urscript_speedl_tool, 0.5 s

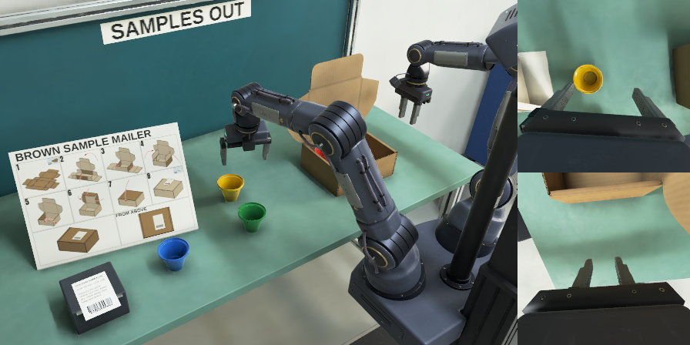R 505 781 1400, 0 100 0, -52 0 85, 40. L -29 773 1138, -5 97 25, 97 -1 23, 108. Base. Camera 923, 1 59 81, 100 -2 0

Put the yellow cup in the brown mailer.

speedl(in_tool([0.001, 0.000, 0.000, 0.00, 0.00, 0.00]), a=5) # right
rq_move(162) # right
speedl(in_tool([-0.025, -0.072, 0.032, -0.06, 0.00, 0.18]), a=5) # left
rq_move(4) # left
set_base([0.000, 0.000, 0.000])
